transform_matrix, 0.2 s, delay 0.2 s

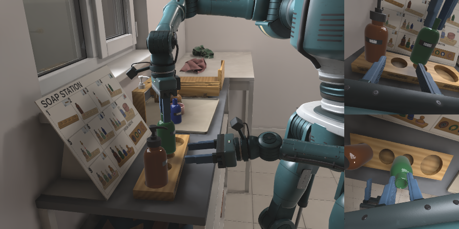R 489 -144 1002, -1 0 -100, -10 -100 0, 23. L 450 -57 916, 86 -50 -13, -50 -87 1, 64. Base. Camera 749 650 1315, -31 -88 -35, -94 35 -5
right matrix: 0.995 -0.096 -0.006 0.489 -0.096 -0.995 -0.001 -0.144 -0.005 0.001 -1.000 1.002; gripper: 0.023
left matrix: 0.118 -0.498 0.859 0.450 -0.053 -0.867 -0.495 -0.057 0.992 0.013 -0.129 0.916; gripper: 0.064
base: 0.000 0.000 0.000

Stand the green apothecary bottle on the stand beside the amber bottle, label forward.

right matrix: 1.000 0.001 0.003 0.522 0.001 -1.000 0.004 -0.100 0.004 -0.004 -1.000 0.992; gripper: 0.000
left matrix: 0.118 -0.499 0.859 0.450 -0.053 -0.867 -0.496 -0.057 0.992 0.013 -0.129 0.917
